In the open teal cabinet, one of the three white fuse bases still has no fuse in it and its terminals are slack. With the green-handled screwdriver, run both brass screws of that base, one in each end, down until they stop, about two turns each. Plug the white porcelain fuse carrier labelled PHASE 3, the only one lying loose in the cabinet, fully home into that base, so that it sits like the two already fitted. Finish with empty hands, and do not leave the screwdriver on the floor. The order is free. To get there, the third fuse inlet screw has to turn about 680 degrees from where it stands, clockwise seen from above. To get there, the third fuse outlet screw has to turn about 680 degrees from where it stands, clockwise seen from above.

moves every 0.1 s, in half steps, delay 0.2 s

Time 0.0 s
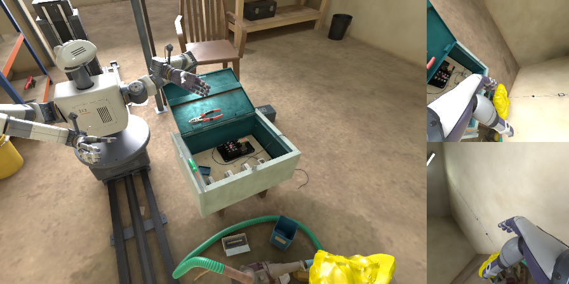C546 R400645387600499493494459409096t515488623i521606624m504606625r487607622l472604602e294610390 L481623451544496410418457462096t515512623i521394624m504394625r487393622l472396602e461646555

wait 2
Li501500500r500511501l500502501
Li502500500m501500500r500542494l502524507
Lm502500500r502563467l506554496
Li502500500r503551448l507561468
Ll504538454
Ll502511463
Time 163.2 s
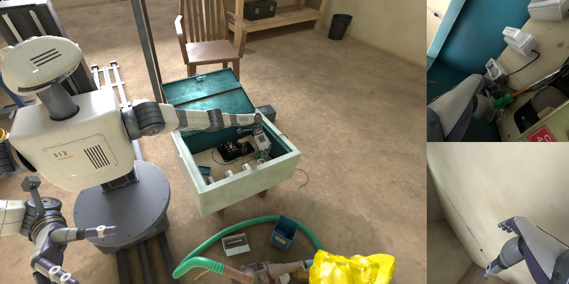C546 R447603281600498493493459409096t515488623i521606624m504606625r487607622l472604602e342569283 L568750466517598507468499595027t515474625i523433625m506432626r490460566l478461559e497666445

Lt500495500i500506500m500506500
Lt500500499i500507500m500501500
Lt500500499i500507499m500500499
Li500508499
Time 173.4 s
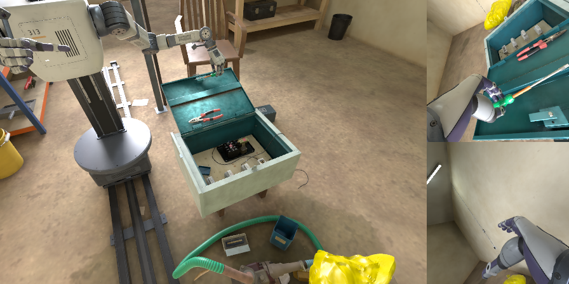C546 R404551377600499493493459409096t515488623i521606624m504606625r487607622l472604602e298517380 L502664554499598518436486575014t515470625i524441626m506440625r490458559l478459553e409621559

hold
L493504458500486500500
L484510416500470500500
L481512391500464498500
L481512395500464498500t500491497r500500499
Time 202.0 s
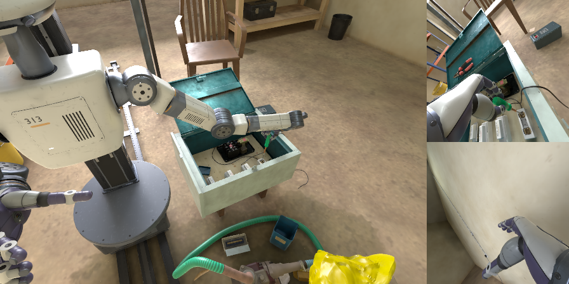C546 R448571281600499494494459409096t515488623i521606624m504606625r487607622l472604602e342537283 L569701452492600499556504417012t515468625i523441625m506440625r490459561l479460555e506644414

L500504500
hold
L500502500
L500504500
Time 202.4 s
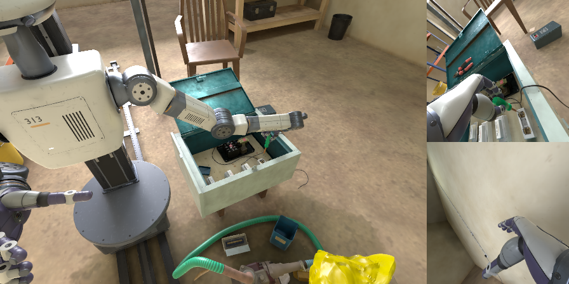C546 R448571281600499494494459409096t515488623i521606624m504606625r487607622l472604602e342537283 L569702452492600499556504417012t515468625i523441625m506440625r490459561l479460555e507644414

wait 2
L502504496500526500500t499496499i500502499m501502499
L504504492500552500500e447550516
L504504490500564500500
L502502490500564500500
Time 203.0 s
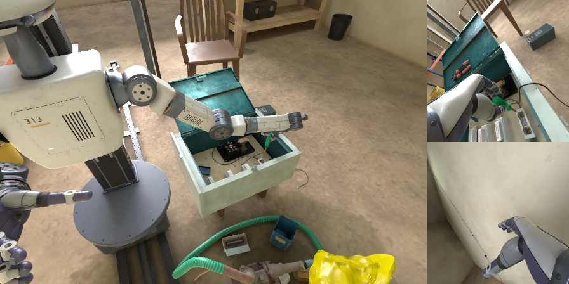C546 R448571281600499494494459409096t515488623i521606624m504606625r487607622l472604602e342537283 L570702452492600501541504409012t514468625i524442625m507440625r490459561l479460555e502649416

L502502488500566500500
L500502488500564500500
L500504490500558500500
L498504492500550500500
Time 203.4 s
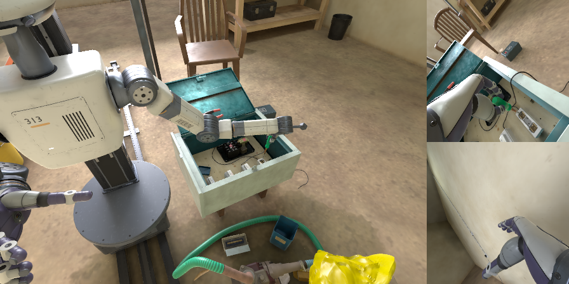C546 R448571281600499494494459409096t515488623i521606624m504606625r487607622l472604602e342537283 L571702450493600504496504400012t514468625i524442625m507439625r490459561l479460555e489657421

L498502494500546500500
L498502494498544500500
L498504494498542500500t501496499
L496504494500544500500e461500537
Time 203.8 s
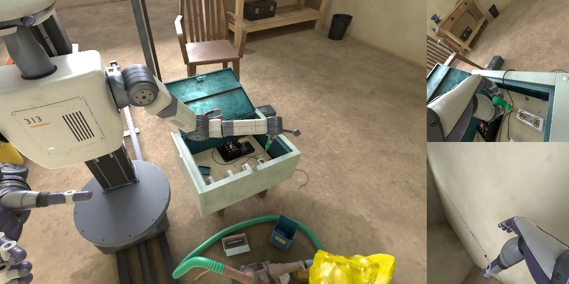C546 R448571281600499494494459409096t515488623i521606624m504606625r487607622l472604602e342537283 L571703448495600506463504407012t514468625i524442625m507439625r490459561l479460555e480660427

L494502494500544500500
L494502494500544500500
L496504494498544500500
L496502494498544500500
